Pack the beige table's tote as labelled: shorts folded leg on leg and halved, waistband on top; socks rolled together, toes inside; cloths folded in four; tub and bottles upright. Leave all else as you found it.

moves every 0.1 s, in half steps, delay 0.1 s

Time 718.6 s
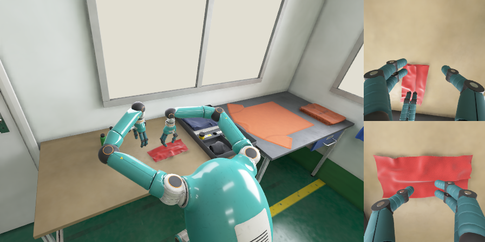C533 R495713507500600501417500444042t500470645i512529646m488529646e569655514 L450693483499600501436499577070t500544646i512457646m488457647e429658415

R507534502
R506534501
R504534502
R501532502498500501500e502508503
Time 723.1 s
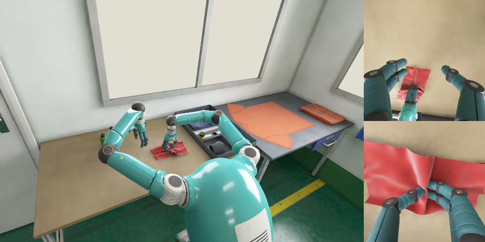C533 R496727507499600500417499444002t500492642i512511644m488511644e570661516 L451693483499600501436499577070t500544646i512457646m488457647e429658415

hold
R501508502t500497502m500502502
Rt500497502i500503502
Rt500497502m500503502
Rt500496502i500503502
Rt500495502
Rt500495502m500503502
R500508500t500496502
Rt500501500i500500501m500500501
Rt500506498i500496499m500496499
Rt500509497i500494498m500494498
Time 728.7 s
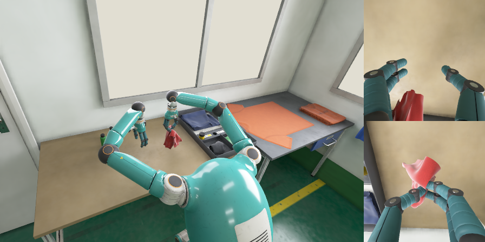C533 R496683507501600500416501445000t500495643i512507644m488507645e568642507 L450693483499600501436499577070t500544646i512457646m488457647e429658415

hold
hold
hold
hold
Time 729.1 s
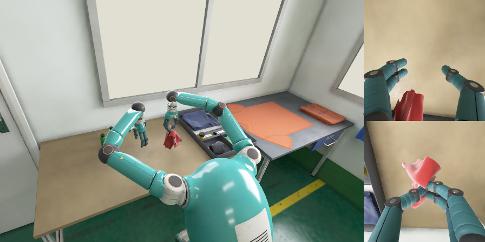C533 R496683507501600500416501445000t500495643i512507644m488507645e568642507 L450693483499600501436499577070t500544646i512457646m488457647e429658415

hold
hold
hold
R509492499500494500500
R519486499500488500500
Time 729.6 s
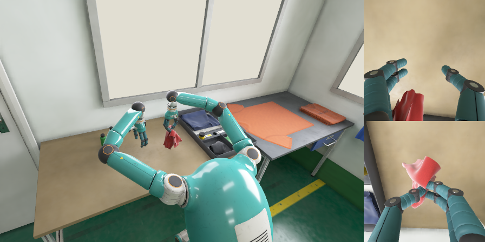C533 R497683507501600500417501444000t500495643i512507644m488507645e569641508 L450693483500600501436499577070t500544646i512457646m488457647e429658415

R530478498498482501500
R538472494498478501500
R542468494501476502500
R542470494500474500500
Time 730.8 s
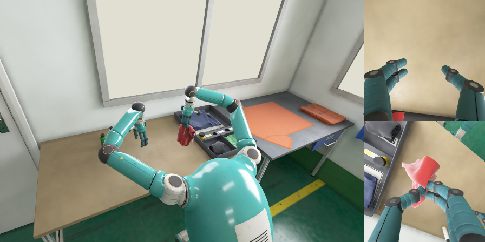C533 R523671502499600500458500409000t500495643i512507644m488507645e594638514 L450693483500600501436499577070t500544646i512457646m488457647e429658415

R544494493499474498500
R542496494499474498500
R544496493500474500500
R544496493500474500500e540498500
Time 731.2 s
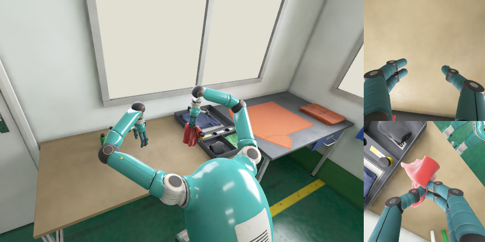C533 R533670501500600500477500403000t500495643i512507644m488507645e602640516 L450693483500600501436499577070t500544646i512457646m488457647e429658415

R544496493500474500500e544492495
R544496493500474500500m500486494e544490493
R544496493499474498500e541496495
R543498491499474498500e536502498
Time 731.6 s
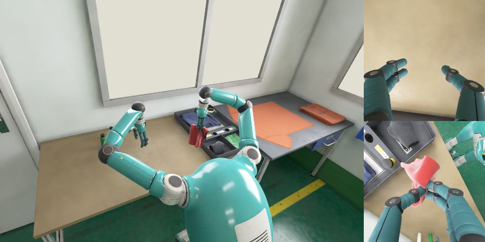C533 R543670499499600500497500400000t500495643i512506644m488507645e612638515 L450693483500600501436499577070t500544646i512457646m488457647e429658415

R543498491500474500500
R543498491500474500500
R544498493500474500500
R543498491499474498500
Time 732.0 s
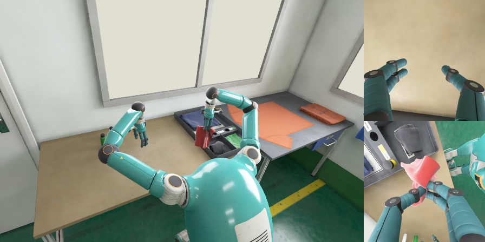C533 R552669497499600500517500402000t500495643i512506644m488507645e620640514 L450693483500600501436499577070t500544646i512457646m488457647e429658415

R543498491499474498500
R543500491500474500500m500486493
R543500491500474500500
R543500491500476500500
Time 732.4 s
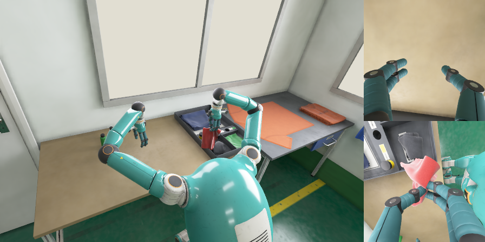C533 R562669494499600500537501407000t500495643i512506644m488507645e628643513 L450693483500600501436499577070t500544646i512457646m488457647e429658415

R531500492499482498500
R519500496499488498500
hold
R502498499500498500500
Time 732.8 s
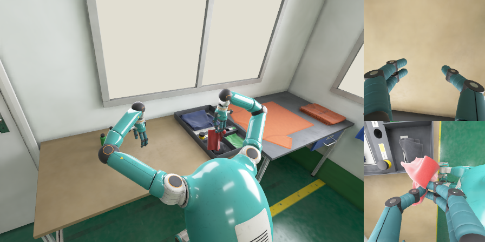C533 R568669493500600500548500412000t500495643i512506644m488507645e632644512 L450693483500600501436499577070t500544646i512457646m488457647e429658415

hold
R500500500
hold
hold
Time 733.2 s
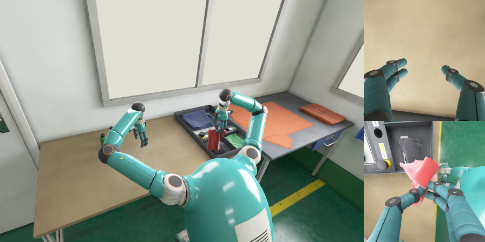C533 R568669493500600500548500413000t500495643i512506644m488507645e632644512 L450693483499600501436499577070t500544646i512457646m488457647e429658415

hold
hold
B500499500
B500496500
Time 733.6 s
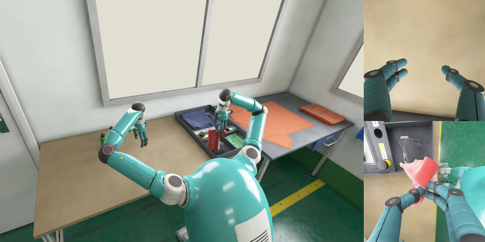C533 R568669493500600500548500412000t500495643i512506644m488507645e633644512 L450693483499600501436499577070t500544646i512457646m488457647e429658415

B500492500
R501500502 B500487500
Re504494495 B499483500
B499479500
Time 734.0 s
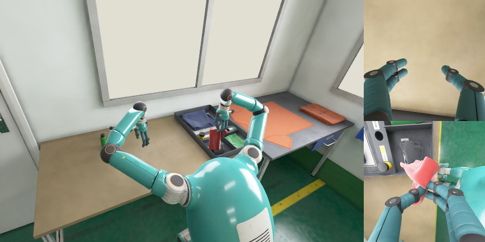C533 R572669495500600500548500413000t500495643i512506644m488507645e637643514 L454693485500600501436499577070t500544646i512457646m488457647e434658417

B499476501
B499474501
B499471500
B499468500
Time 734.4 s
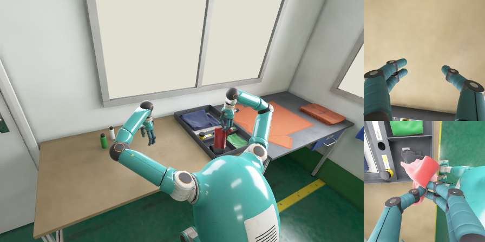C533 R582669500500600500549500413000t500495643i512506644m488507645e648643520 L464693490500600501436499577070t500544646i512457646m488457647e444658422

B499466501
B499464501
B499463500
B499463500
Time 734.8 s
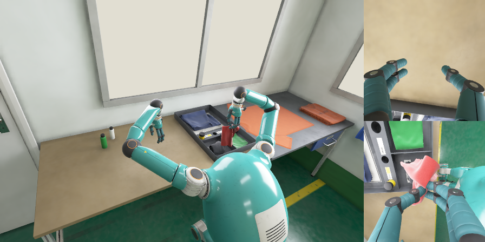C533 R595669507500600500549500413000t500495643i512506644m488507645e662643527 L477693497500600501436499577070t500544646i512457646m488457647e458658429

B499463501
B499463501
B499464501
B499465500
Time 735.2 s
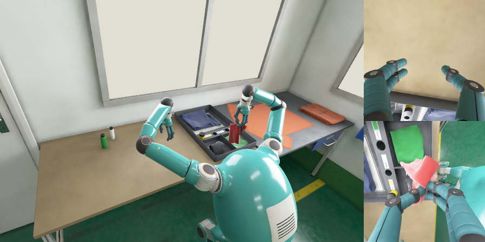C533 R610669515500600500549500413000t500495643i512506644m488507645e676643535 L492693504499600501436499577070t500544646i512457646m488457647e473658437

B499467500
B499469500
B499472501
B499475501
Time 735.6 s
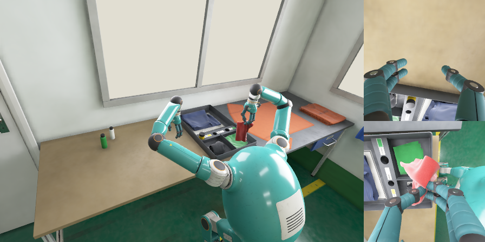C533 R624669522500600500549500413000t500495643i512506644m488507645e688643541 L506693511499600501436499577070t500544646i512457646m488457647e485658443

B500478500
B500481500
B499485500
B499489500
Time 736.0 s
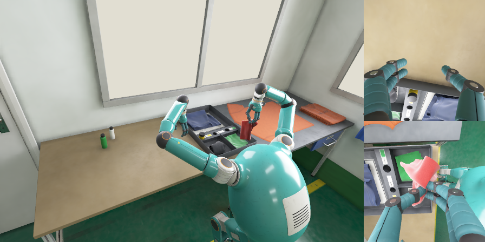C533 R631669527500600500549500413000t500495643i512506644m488507645e696643545 L514693516499600501436499577070t500544646i512457646m488457647e493658447

B500493500
hold
hold
hold
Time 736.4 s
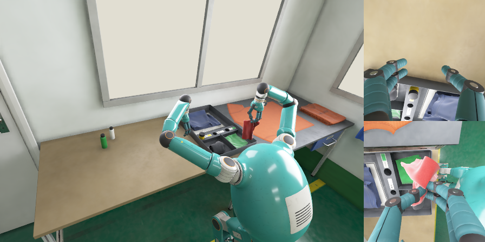C533 R633669527500600500549500413000t500495643i512506644m488507645e697643546 L515693516499600501436499577070t500544646i512457646m488457647e494658448

hold
hold
hold
hold
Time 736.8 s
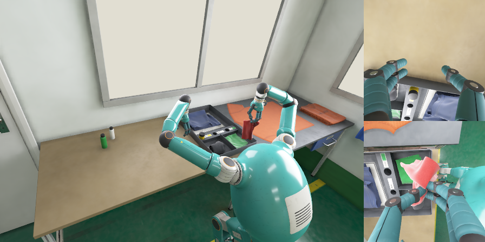C533 R633669527500600500549500413000t500495643i512506644m488507645e697643546 L515693516499600501436499577070t500544646i512457646m488457647e494658448

hold
hold
hold
hold
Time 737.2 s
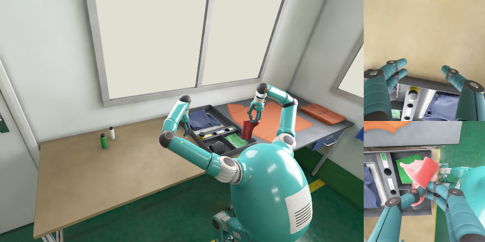C533 R633669527500600500549500413000t500495643i512506644m488507645e697643546 L515693516499600501436499577070t500544646i512457646m488457647e494658448

hold
hold
hold
hold
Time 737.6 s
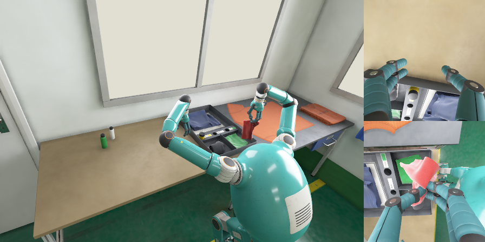C533 R633669527500600500549500413000t500495643i512506644m488507645e697643546 L515693516499600501436499577070t500544646i512457646m488457647e494658448

hold
hold
hold
hold
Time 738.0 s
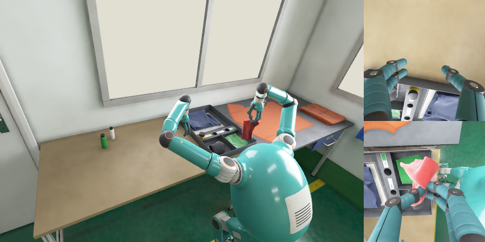C533 R633669527500600500549500413000t500495643i512506644m488507645e697643546 L515693516499600501436499577070t500544646i512457646m488457647e494658448

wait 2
R502502493
R505504486
R506504481499500498500
R508506474
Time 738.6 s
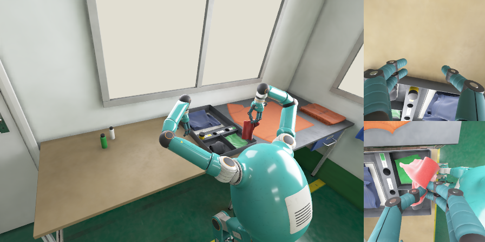C533 R633669525500600500549500413000t500495643i512506644m488507645e697643546 L515693516499600501436499577070t500544646i512457646m488457647e494658448

R509508471
R510508473497502500500
R510508473
R510508473499500498500
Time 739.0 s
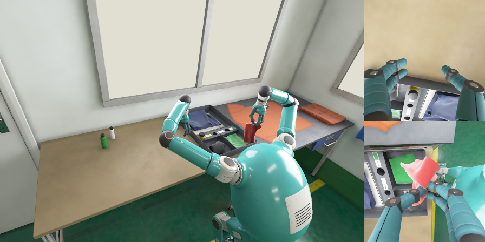C533 R635671519500600498548498412000t500495643i512506644m488507645e698642545 L515693516499600501436499577070t500544646i512457646m488457647e494658448

R512508472499500498500
R511508475497500500500
R514510475496500498500
R514510475
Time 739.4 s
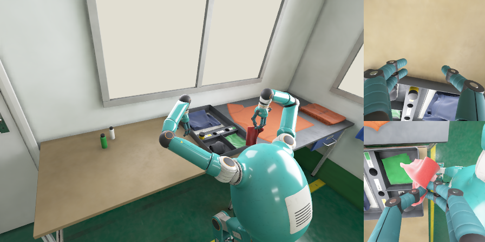C533 R638673513501600497548497412000t500495643i512506644m488507645e699642545 L515693516499600501436499577070t500544646i512457646m488457647e494658448

R514510475496500498500e509494491
R514508475496500498500
R515508477496500498500
R515508477496500498500
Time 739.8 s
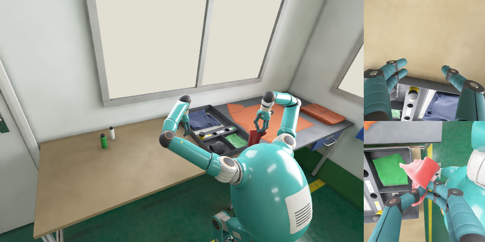C533 R641675507503600495548494413000t500495643i512506644m488507645e701641544 L515693516499600501436499577070t500544646i512457646m488457647e494658448

R515510477496500498500
R515512477496500498500
R510518483496500498500
R505524489495500496500
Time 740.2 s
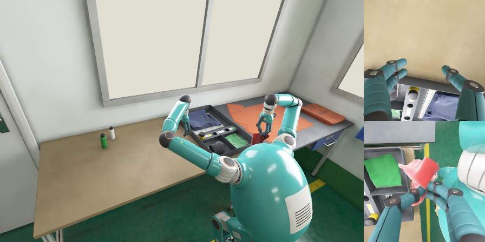C533 R644678502504600492548491413000t500495643i512506644m488507645e703642543 L515693516499600501436499577070t500544646i512457646m488457647e494658448

R502528496
R502530499
R500530500
R498528501501500502500e500514507
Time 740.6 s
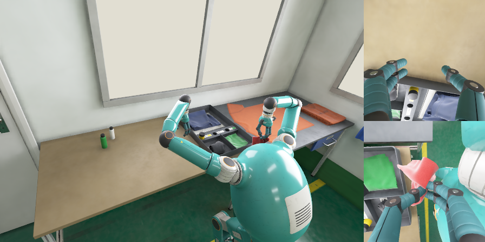C533 R644684501506599490548489413000t500495643i512506644m488507645e703644544 L515693516499600501436499577070t500544646i512457646m488457647e494658448

R494524509e495518511
R489518518504500502500e494514509
R488512524504500502500e498512507
R486508525
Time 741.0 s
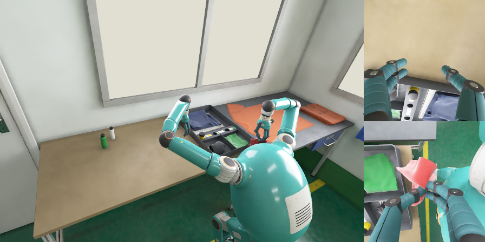C533 R642689505504600493548491413000t500495643i512506644m488507645e703647546 L515693516499600501436499577070t500544646i512457646m488457647e494658448

R486508525501500502500
R486508525
R484508526
R483508525
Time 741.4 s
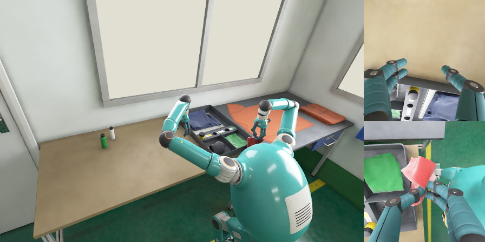C533 R640691510504600493548492413000t500495643i512506644m488507645e702650547 L515693516499600501436499577070t500544646i512457646m488457647e494658448

R483508525499500498500
R486508525
R484506526
R486506525497500500500
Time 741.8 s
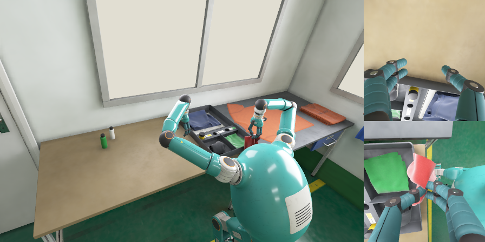C533 R636693515505600492548491413000t500495643i512506644m488507645e700652549 L515693516499600501436499577070t500544646i512457646m488457647e494658448

R489504518
R494502512
hold
R498500501
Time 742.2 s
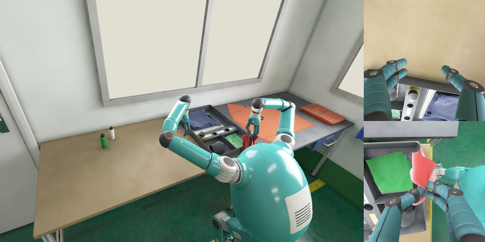C533 R634693519505599491548489413000t500495643i512506644m488507645e699653550 L515693516499600501436499577070t500544646i512457646m488457647e494658448

hold
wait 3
R498502504
R494504509499500498500
R491506514496500498500
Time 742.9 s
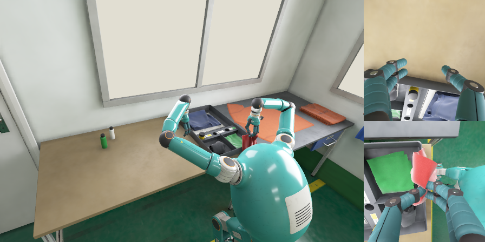C533 R634694520506599490548489413000t500495643i512506644m488507645e699653550 L515693516499600501436499577070t500544646i512457646m488457647e494658448

R489508518496500498500e495504504
R490510520496500498500e494502502
R487510519496500498500
R487512519498500497500
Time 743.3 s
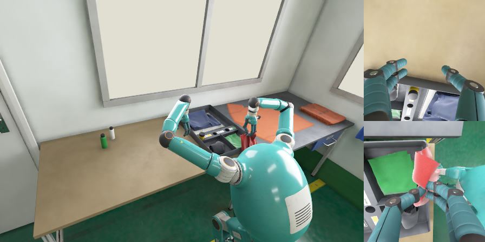C533 R631696524507599487548485413000t500495643i512506644m488507645e697655551 L515693516499600501436499577070t500544646i512457646m488457647e494658448

R490512520498500497500
R490512520496500498500
R488510521496502498500
R489512518495500496500
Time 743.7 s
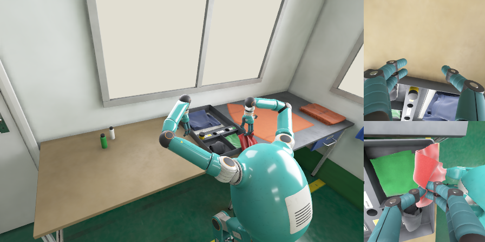C533 R629698529509598484547481414000t500495643i512506644m488507645e695657553 L515693516499600501436499577070t500544646i512457646m488457647e494658448

R489512518495500496500
R489512518495500496500
R489514518495500496500
R489514518496500498500
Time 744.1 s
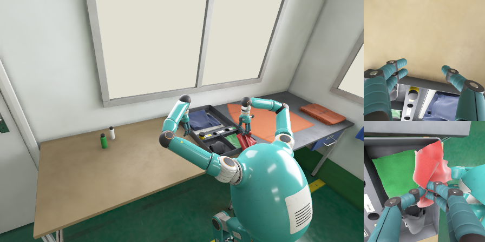C533 R626701533512597480546476415000t500495643i512506644m488507645e691659554 L515693516499600501436499577070t500544646i512457646m488457647e494658448

R490512517496500498500
R492510513496500498500
R494506509497500500500
hold
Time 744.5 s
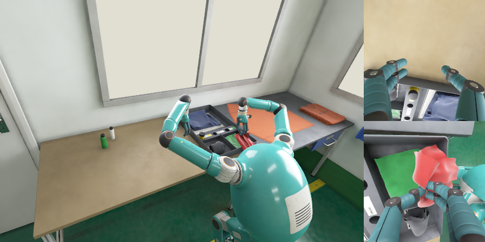C533 R625703536513596476546473415000t500495643i512506644m488506645e690661555 L515693516499600501436499577070t500544646i512457646m488457647e494658448

R500500500500500500500
R500500500
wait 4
R498502504
R496502508499500498500
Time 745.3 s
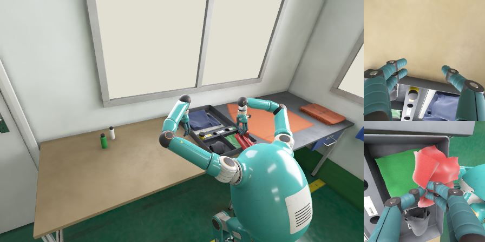C533 R624704536514596476546473415000t500495643i512506644m488506645e689661555 L515693516499600501436499577070t500544646i512457646m488457647e494658448

R494504509
R494504509497500500500
R494504509
R494504509
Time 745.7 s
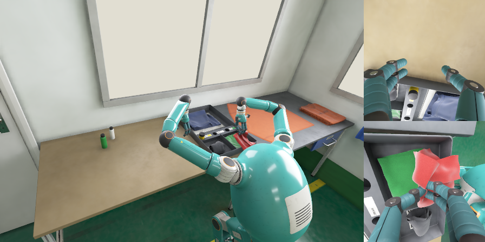C533 R623704538514596475546471416000t500495643i512506644m488506645e688662556 L515693516499600501436499577070t500544646i512457646m488457647e494658448

R494504509499500498500
R494504509e496498501
R494506509497500500500e496498501
R494504509
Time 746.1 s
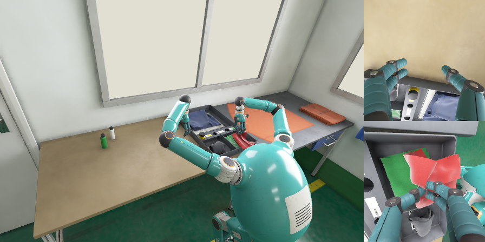C533 R622705540515595474545470416000t500495643i512506644m488506645e687663556 L515693516499600501436499577070t500544646i512457646m488457647e494658448

R496504508
R496506508499500498500
R494506509
R494506509499498498500
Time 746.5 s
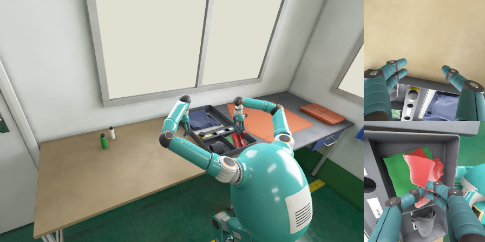C533 R621706542516595473545469416000t500495643i512506644m488506645e685663557 L515693516499600501436499577070t500544646i512457646m488457647e494658448

R496506508
R496506508497500500500
R496506508
R496506508
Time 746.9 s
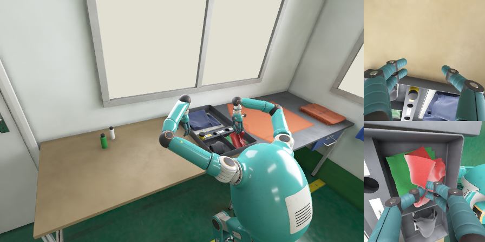C533 R620708544516594471545467417000t500495643i512506644m488506645e684664557 L515693516499600501436499577070t500544646i512457646m488457647e494658448

R494506509499500498500
R496508508
R495508506
R495508506497500500500
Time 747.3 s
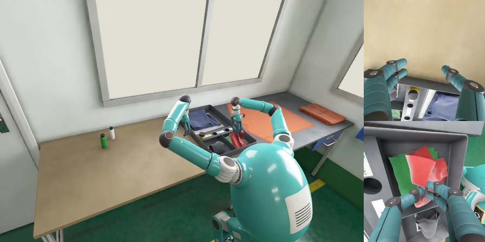C533 R619709546517594471545466418000t500495643i512506644m488506645e683666558 L515693516499600501436499577070t500544646i512457646m488457647e494658448

R496508508
R496508508
R495506506
R495508506499500498500
